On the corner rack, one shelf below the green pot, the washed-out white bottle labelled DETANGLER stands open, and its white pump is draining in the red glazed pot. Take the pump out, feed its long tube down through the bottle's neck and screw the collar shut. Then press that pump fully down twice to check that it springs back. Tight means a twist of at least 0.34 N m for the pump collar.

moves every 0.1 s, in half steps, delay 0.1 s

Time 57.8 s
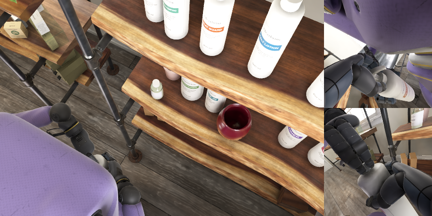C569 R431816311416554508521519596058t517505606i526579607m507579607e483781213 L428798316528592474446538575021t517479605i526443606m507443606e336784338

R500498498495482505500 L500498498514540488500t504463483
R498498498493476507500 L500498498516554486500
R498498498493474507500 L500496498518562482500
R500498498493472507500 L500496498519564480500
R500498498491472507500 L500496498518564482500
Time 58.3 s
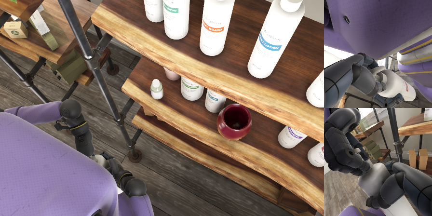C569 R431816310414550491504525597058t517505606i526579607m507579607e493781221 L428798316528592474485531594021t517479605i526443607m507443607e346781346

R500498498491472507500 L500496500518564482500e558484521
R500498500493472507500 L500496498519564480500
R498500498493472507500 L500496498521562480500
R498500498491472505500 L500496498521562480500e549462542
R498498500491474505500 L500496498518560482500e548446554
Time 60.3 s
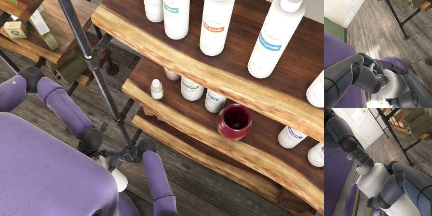C569 R432815309439523424432535565059t515504605i526578607m507578607e496782258 L428799316527592473595469490010t531472603i526446606m507446606e385748368

hold
Rt504534495
Lt493475488i500522488m500511495
Lt492483493i500514492m500505497
Rt505535495 Lt489502501i500497499m500493500
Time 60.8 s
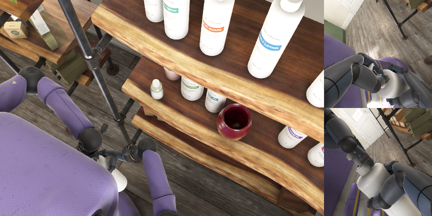C569 R432815309440523423432535564059t514504605i526578607m507578607e496782259 L428799315528592473594468488007t533470602i526447606m507447606e385748368

Lt488522505i500484501m500484501
Lt488529507i500482502m500482502
Lt488532505i500488501m500486501
R500498502498500498500 Lt486522500i500494500m500495500
Lt493505500i500499500
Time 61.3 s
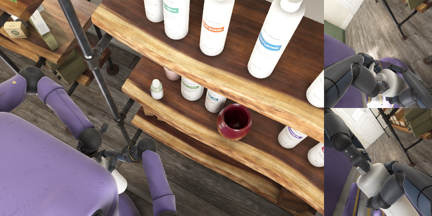C569 R432815309440522423432536564058t517504606i526578607m507578607e496783259 L428798315528592473594468488040t522487606i526431607m507431607e385747368

Lt498496500m500501500
Li500501500
Lt502495500
hold
L498498498500498500500
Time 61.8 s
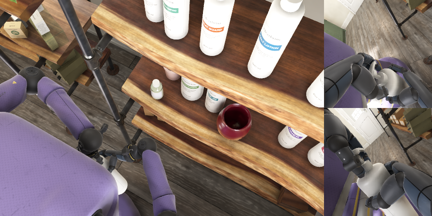C569 R432815309440522423432537563058t517504606i526578607m507578607e496782259 L428798315528592473594468488044t516490606i526431607m507431607e385747368

R498496500502506498500 L498498498498494502500
R498496498505512495500 L500496500496486503500
R498498498507522493500 L500496500493474507500
R498498498509530491500 L498496500491466511500
R498498498509534491500 L498496500489464511500
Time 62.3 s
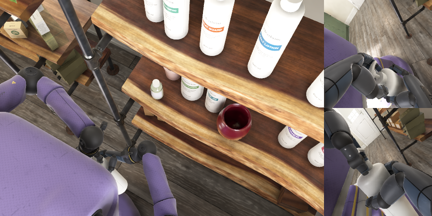C569 R432815309435526429439537570058t517504606i526578607m507578607e497783255 L428798316528592473596471499042t517489606i526431607m507431607e384749368

R498496498509534491500 L498496500489464511500
R498496498507526493500 L496498500491470509500
R498496498504516497500 L498498500495480505500
R498498500502508498500 L498498500498490502500
hold
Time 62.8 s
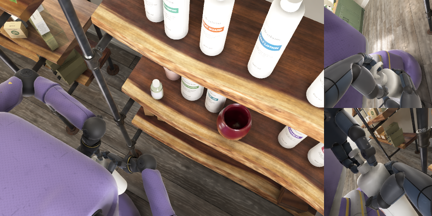C569 R432816309421536450461535585058t517504606i526578607m507578607e499782242 L428798316528592474594480529042t517489606i526431607m507431607e379752368

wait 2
Lt500496500i500505500m500505500
hold
Lt500496500i500505500m500505500
Lt500496500i500505500m500505500
Lt500496500i500505500m500505500
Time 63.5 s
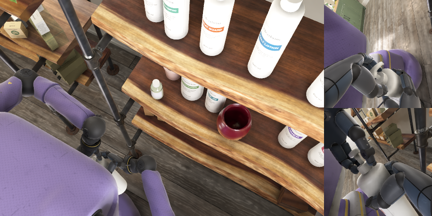C569 R432816309421536451462534586058t517504606i526578607m507578607e499782241 L428798316528592474593480530034t517485606i526435607m507435607e379752369

Lt500496500i500505500m500505500
Lt500496500i500501500m500505500
Lt500496500i500499500m500505500
Lt500501500m500506500
Lt500501500
hold
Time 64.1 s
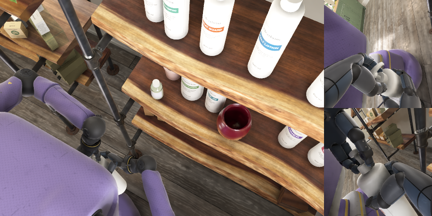C569 R432816309421536451462534586058t517504606i526578607m507578607e499782241 L428798316528592474593480530026t517481606i526440607m507440607e379752369

hold
Lm500506500
Lt500498499i500501499m500502499
Lt501484496i500511496m500506498
Lt503470490i500520491m500512496
Lt504462483i500526486m500516494
Lt504469488i500522489m500513495
L500496500500504498500t504474491i500519492m500511496
L500496498502512496500t505471489i500521490m500512496
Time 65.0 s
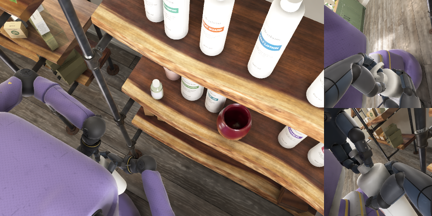C569 R432816309421536451462534586058t517504606i526578607m507578607e499782241 L428798316528592474593480530021t516479605i526442606m507442606e378752369

L500496498507520495500t505467487i500524489m500514495
L498498498509528491500t505464484i500526487m500515494
L498498498509530491500
L498496500509524493500
Rt500535494 L500496498505516495500t501464483
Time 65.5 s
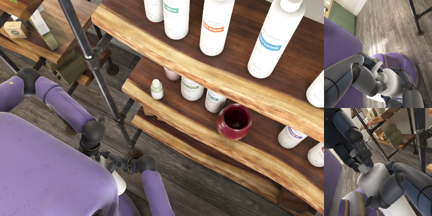C569 R432816309421536451463534586058t518504606i526578607m507578607e499782241 L428798316528592473596474511021t520479606i526442606m507442606e382750368

hold
L498498498
L498498498502502500500
hold
hold
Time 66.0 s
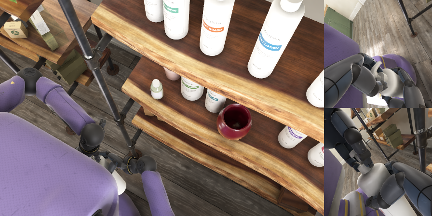C569 R432816309420536451463534586058t517504606i526578607m507578607e499782241 L428798316528592474596472504021t520479605i526442606m507442606e383749368

Lt499481494i500514494m500508497
Lt500501500i500501500m500501500
Lt500502500i500498500m500498500
Lt500503500i500496500m500496500
Lt498509500i500490500m500491500
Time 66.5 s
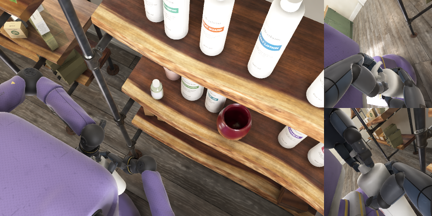C569 R432816309421536451462534586058t517504606i526578607m507578607e499782241 L428798316528592474596472504026t521482606i526440607m507440607e383749368

Lt497512500i500486500m500490500
Lt497508500i500489499
Li500496500
Lt498500500
hold
R500496498502502498500 L498492502t499499500
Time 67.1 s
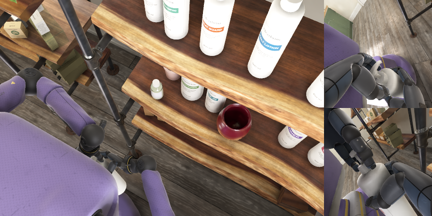C569 R432816309421536451462534586058t517504606i526578607m507578607e499782241 L428798316528592474596472503047t517491606i526429607m507429607e383749368

R500496498502508498500 L496486503
R498498498504514497500 L491472507
R498498500507522493500 L485458510e490474519
R500496498509528491500 L482448514e487466523
R506494499509532491500 L482444516e491452527
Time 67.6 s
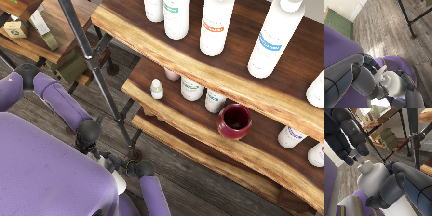C569 R432816310417541463475532591058t517504606i526578607m507578607e499782236 L426791318528592474596472503047t517491606i526429607m507429607e382746370

R521486496509532493500 L484452512e493450525
R545472495509534495500 L489466509e494466515
R565462494508536497500 L494480503e495486507
R578456491506538497500
R586452492506538497500t500534494
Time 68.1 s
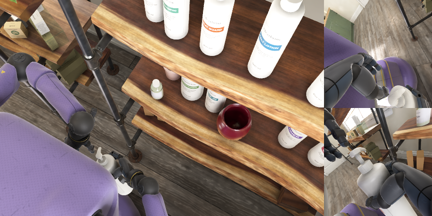C569 R443810310412548493506525597058t517504606i526578607m507578607e501776221 L423782320528592474596472504047t517491606i526429607m507429607e380737375

R588450492508536497500
R590452491508536497500
R592452491506538499500
R592450493508538499500
R592450493508536497500
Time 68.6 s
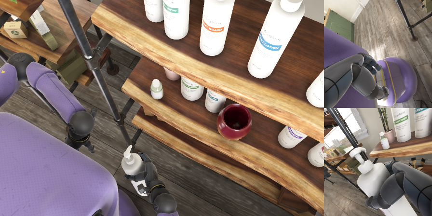C569 R468797309417549527540518590058t517504605i526578607m507578607e508761205 L423782320528592474596472504047t517491606i526429607m507429607e380737375

R593450493508536497500
R593450493508536497500
R593448493508534497500
R593448495508534497500
R593448497510534497500
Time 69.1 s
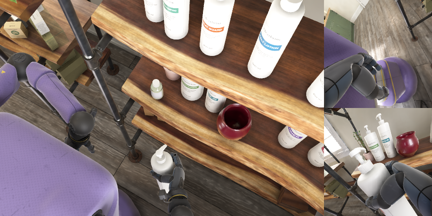C569 R494784308432548555567510574058t517504605i526578607m507578607e507751193 L423782320528592474596472504047t517491606i526429607m507429607e380737375

R593448495510534497500
R593450497508532497500
R593450497508532497500
R593448499510530497500
R595448499511530495500
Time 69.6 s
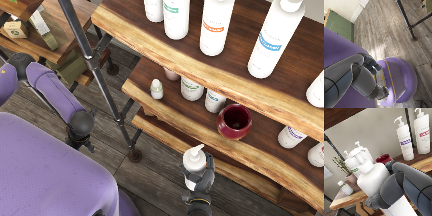C569 R521771308453543577586503551058t517504605i526578607m507578607e500754190 L423782320528592474596472503047t517491606i526429607m507429607e380737375

R594450503510528497500
R592450505510528497500
R591448511512526497500
R591448517514526498500
R585448528514526498500
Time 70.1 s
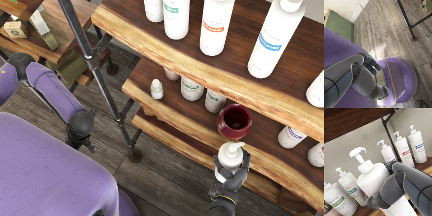C569 R547758310475535590596497528058t517504605i526578607m507578607e501762198 L423782320528592474596472503047t517491606i526429607m507429607e380737375

R578446540512526497500
R568446551511522495500
R559448562507516493500
R550452569505512491500
R544456572501508488500t499534495
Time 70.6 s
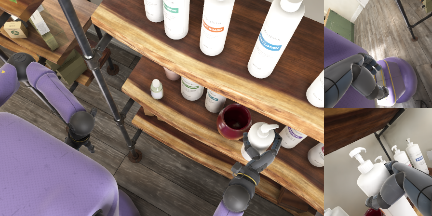C569 R567745324494527596599492509058t517504605i526578607m507578607e510770220 L423782320528592474596472503047t517491606i526429607m507429607e380737375

R536468573501504490500
R530476572501504492500
R524488571500504496500
R522500571502504498500
R518514571502504498500
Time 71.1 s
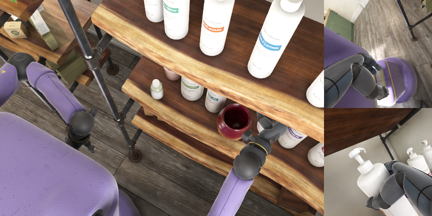C569 R576740344499526597599486505058t516504605i526578607m507578607e517768243 L423782320528592474596472503047t517491606i526429607m507429607e380737375

R512524568502504500500e491500571
R506532565503504504500e486502569
R501540561503506508500e478506566
R495546558501506508500e472508563
R490546553501504508500
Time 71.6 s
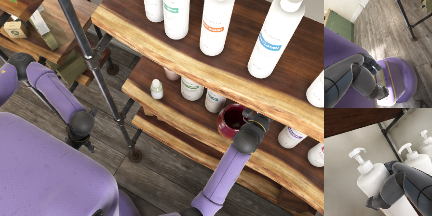C569 R578750362502524597599489500058t516504605i526578607m507578607e514769261 L423782320528592474596472503047t517491606i526429607m507429607e380737375

R486546547501504510500
R487544541501504510500
R488540535501504508500
R491534525501504506500
R492528515
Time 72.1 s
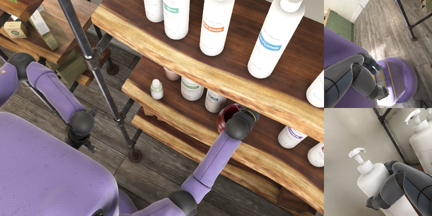C569 R575763374503524597600498497058t516504605i526578607m507578607e507771274 L423782320528592474596472503047t517491606i526429607m507429607e380737375

R496520503500500502500
R498512498
R498506498
Rt500518499i500487499m500493500
Rt499500500i500499500m500499500
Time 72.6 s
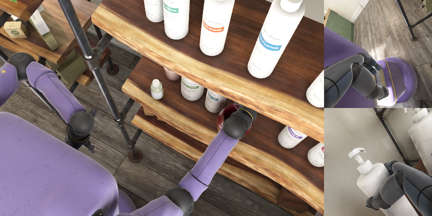C569 R575767375503524597600499497058t516504605i526578607m507578607e504771276 L423782320528592474596472503047t517491606i526429607m507429607e380737375

Rt500498500i500502500m500502500
Rt500496500i500504500m500504500
Rt500490500i500510500m500510500
Rt500485498i500513500m500514500
Rt500489498i500509500m500510500
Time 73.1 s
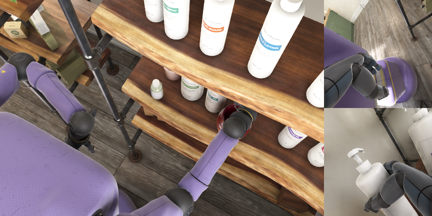C569 R575768375503524597600499497075t516495606i526586607m507586607e504771276 L423782320528592474596472504047t517491606i526429607m507429607e380737375

Rt500496499m500504500
hold
hold
hold
hold
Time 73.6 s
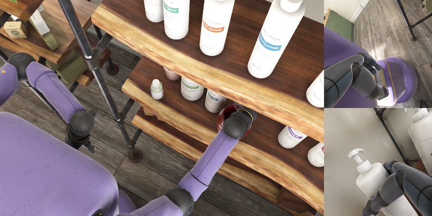C569 R575768375503524597600499497082t516488604i526592607m507592607e504772276 L423782320528592474596472504047t517491606i526429607m507429607e380737375

hold
hold
hold
hold
hold
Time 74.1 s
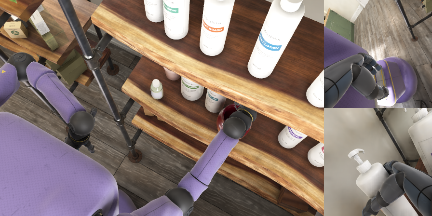C569 R575768375503524597600499497082t516488604i526592607m507592607e504771276 L423782320528592474596472504047t517491606i526429607m507429607e380737375

hold
hold
hold
hold
hold
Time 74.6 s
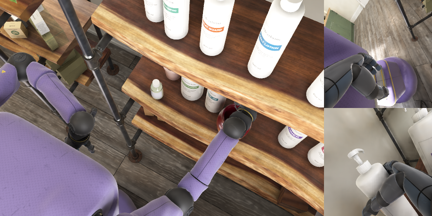C569 R575768375503524597600499497082t516488604i526592607m507592607e504771276 L423782320528592474596472503047t517491606i526429607m507429607e380737375

hold
hold
R496482498
R496466498
R500446498500500502500
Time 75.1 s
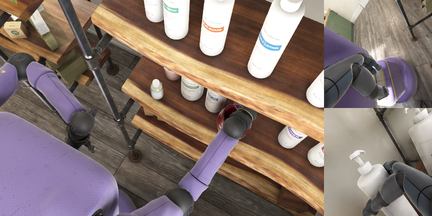C569 R575766375503524597600499497082t516488604i526592607m507592607e504771276 L423782320528592474596472504047t517491606i526429607m507429607e380737375

R502430498
R506418497
R510414497e531468514
R506410499e530464516
R496412498e522468517
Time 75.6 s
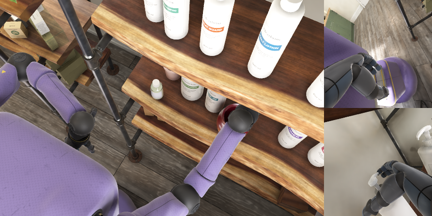C569 R577747375503524597600500497082t516488604i526592607m507592607e509767278 L423782320528592474596472504047t517491606i526429607m507429607e380737375

R476430495
R456456495
R442482495 L498498500
R436496496500500500500
R450506498
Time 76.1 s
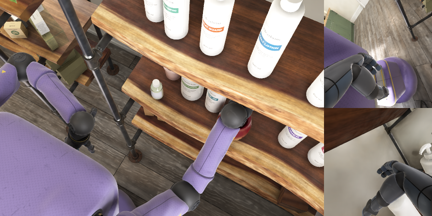C569 R568735374503524597600500497082t516488604i526592607m507592607e509765280 L423782320528592474596472503047t517491606i526429607m507429607e380737375

R470510500
R486516500
R494522499
R498526498
R498530498
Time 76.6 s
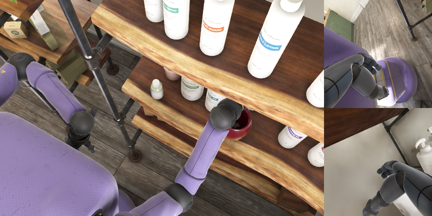C569 R562739374503524597600500497082t516488604i526592607m507592607e504770279 L423782320528592474596472503047t517491606i526429607m507429607e380737375

R500536500
R500540500
R500540500i500499500m500499500
R502540500
Rt500501500m500498500
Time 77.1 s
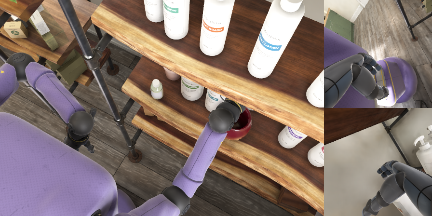C569 R562742374504521598600495497082t516488604i526593606m507593606e502772277 L423782320528592474596472504047t517491606i526429607m507429607e380737375

R502538500
Rm500497500
hold
hold
hold
Rm500496500
hold
hold
Rm500496501
Rm500495501
hold
hold
hold
Rm500495501
Rm500494501
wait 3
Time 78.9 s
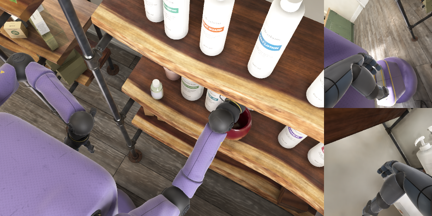C569 R562742374504521598600494497082t516489604i526593606m507593606e502772277 L423782320528592474596472503047t517491606i526429607m507429607e380737375

hold
Rm500494501
Rm500494501
Rm500493502
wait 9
Rm500493501
hold
hold
hold
hold
hold
hold
Rm500493501
hold
hold
hold
hold
Rm500492501
hold
hold
hold
hold
hold
Rm500492502
hold
hold
hold
hold
hold
hold
hold
hold
R500530500
R500522500e504496502
R500506500m500492501e507492505
R500490500m500493501e509488511
R498476500e508486515
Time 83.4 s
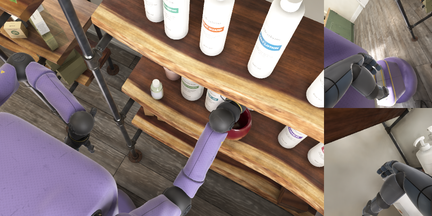C569 R563742374504523597600495497082t516489604i526591607m507591607e503772277 L423782320528592474596472504047t517491606i526429607m507429607e380737375

R496470500e508484515
R496476500
R498482498m500498500
R498496498m500502499
R498510498m500503499
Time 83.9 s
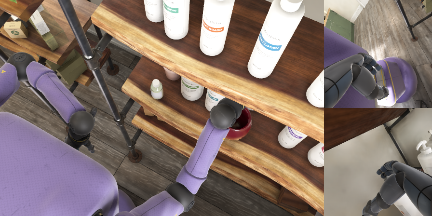C569 R562736374503524597600500497082t516489604i526589607m507589607e505769280 L423782320528592474596472503047t517491606i526429607m507429607e380737375

R498522500
R500526500
R498530500
R498536500
R500542500
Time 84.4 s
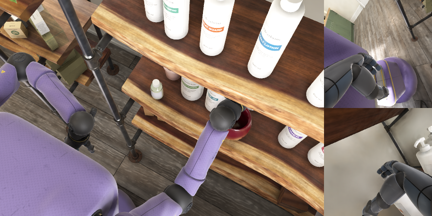C569 R562740374503523597600499497082t516489604i526592606m507592606e503771278 L423782320528592474596472503047t517491606i526429607m507429607e380737375

R500544500
R500544500
R502546502
hold
hold
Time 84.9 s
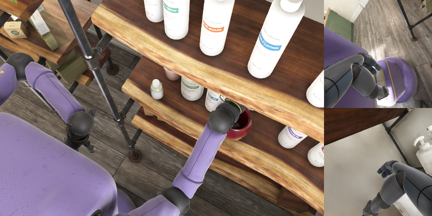C569 R562742374504521598600494497082t516489604i526593606m507593606e502772277 L423782320528592474596472503047t517491606i526429607m507429607e380737375

hold
Rm500498501
hold
hold
hold
Rm500497501
hold
hold
hold
hold
Rm500497501
hold
Rm500496501
hold
hold
hold
hold
Rm500496501
hold
hold
hold
Rm500495501
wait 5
R502536500
R502526500m500495501
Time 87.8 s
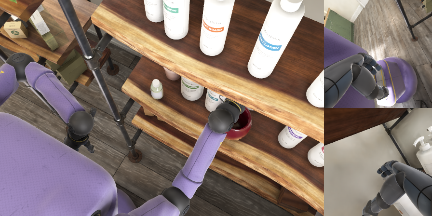C569 R562743374505521598600493497082t516489604i526592606m507592606e502772277 L423782320528592474596472503047t517491606i526429607m507429607e380737375

R502510500
R500492500
R500474500e515482512
R498466496
R500466484
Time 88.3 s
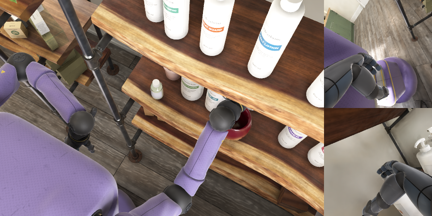C569 R563739374504524597600498497082t516489604i526591607m507591607e505770279 L423782320528592474596472504047t517491606i526429607m507429607e380737375

R504470468m500499500
R510482447m500501499
R515496429m500502499
R514502415
R513504407m500501500
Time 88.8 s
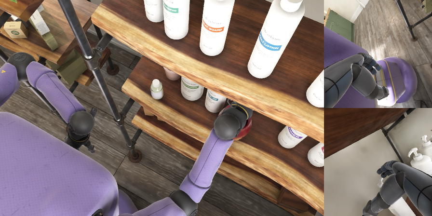C569 R565734364503524597600500497082t516489604i526591607m507591607e508771272 L423782320528592474596472503047t517491606i526429607m507429607e380737375

R512504399
R512504399e511510411
R512502399
R509502406
R506502430
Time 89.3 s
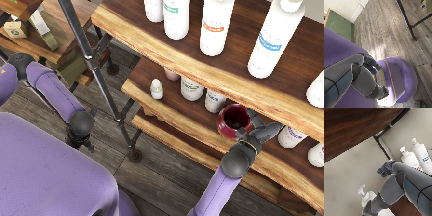C569 R570735337503524597600500496082t516489604i526592607m507592607e510774249 L423782320528592474596472503047t517491606i526429607m507429607e380737375

R503500456
R501498478
hold
hold
hold
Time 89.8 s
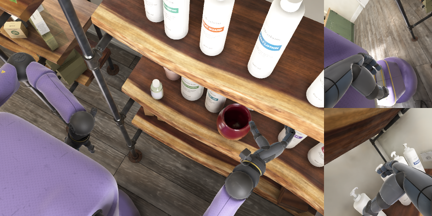C569 R571736326503524597600500496082t516489604i526592607m507592607e510775240 L423782320528592474596472503047t517491606i526429607m507429607e380737375

hold
hold
R498500502
hold
R496498500
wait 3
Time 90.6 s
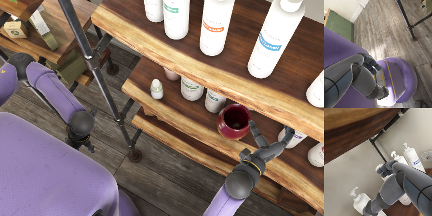C569 R571736326503524597600500496082t516489604i526592607m507592607e509775240 L423782320528592474596472503047t517491606i526429607m507429607e380737375

hold
hold
hold
hold
